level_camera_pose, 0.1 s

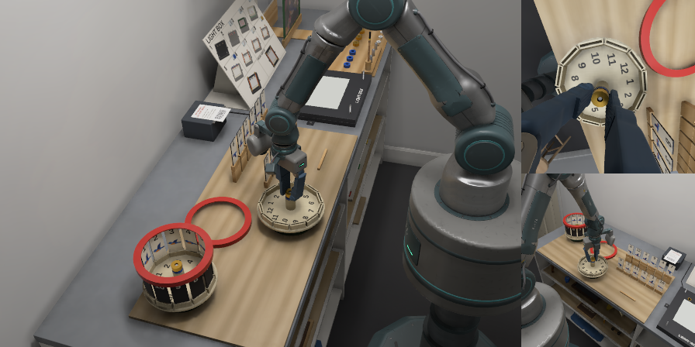R -3 1061 1151, 0 100 0, -68 0 74, 25. Base. Camera 1175, -5 65 76, 100 7 0
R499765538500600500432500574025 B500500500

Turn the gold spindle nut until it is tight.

R499765538500600500443500582019
